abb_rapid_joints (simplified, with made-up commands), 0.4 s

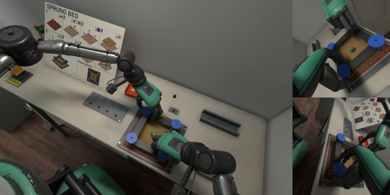R joints 76 72 -70 115 111 -67 -48, 413 -187 59, 0 0 -100, 8 100 0, 49, tips 15 15 124, 24 80 126, 6 79 125, -10 40 62, -22 39 56. L joints 100 28 -97 87 112 -53 -33, 506 -33 56, 0 1 -100, -10 100 1, 51, tips 15 -14 124, 24 -80 125, 7 -80 126, -9 -40 62, -22 -39 58. Torso joints 251. Base. Camera 257 -211 603, 45 34 -83, 65 -76 4
T_ROB_R: MoveAbsJ [76.4,72.0,-69.9,115.4,111.2,-67.0,-48.1], v10, fine, tool0;
T_ROB_R: g_MoveTo 49.5;
T_ROB_R: Set_thumb [15.2,14.7,124.2];
T_ROB_R: Set_index [23.7,79.6,125.7];
T_ROB_R: Set_middle [6.0,78.8,125.1];
T_ROB_R: Set_ring [-9.9,39.6,62.5];
T_ROB_R: Set_little [-21.5,39.2,56.4];
T_ROB_L: MoveAbsJ [99.7,28.2,-96.7,86.9,112.2,-52.9,-33.3], v10, fine, tool0;
T_ROB_L: g_MoveTo 50.6;
T_ROB_L: Set_thumb [14.7,-14.1,124.3];
T_ROB_L: Set_index [23.7,-80.0,125.2];
T_ROB_L: Set_middle [6.6,-79.6,125.6];
T_ROB_L: Set_ring [-9.4,-40.0,62.2];
T_ROB_L: Set_little [-21.6,-38.7,57.8];
Set_torso [251.4];
Set_base [0.0,0.0,0.0];

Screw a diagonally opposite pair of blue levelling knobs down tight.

T_ROB_R: MoveAbsJ [80.0,59.1,-71.7,101.2,118.9,-89.2,-80.3], v150, fine, tool0;
T_ROB_R: g_MoveTo 49.4;
T_ROB_R: Set_thumb [15.4,14.8,124.2];
T_ROB_R: Set_index [23.7,78.6,125.7];
T_ROB_R: Set_middle [6.0,78.9,125.1];
T_ROB_R: Set_ring [-9.9,39.6,65.1];
T_ROB_R: Set_little [-21.5,39.2,58.5];
T_ROB_L: MoveAbsJ [113.2,28.8,-111.3,101.7,83.4,-41.4,30.9], v150, fine, tool0;
T_ROB_L: g_MoveTo 49.4;
T_ROB_L: Set_thumb [14.7,-15.1,124.3];
T_ROB_L: Set_index [23.9,-78.2,125.3];
T_ROB_L: Set_middle [6.6,-78.7,125.7];
T_ROB_L: Set_ring [-9.4,-40.0,64.9];
T_ROB_L: Set_little [-21.2,-38.9,59.2];
Set_base [0.0,-0.1,0.0];
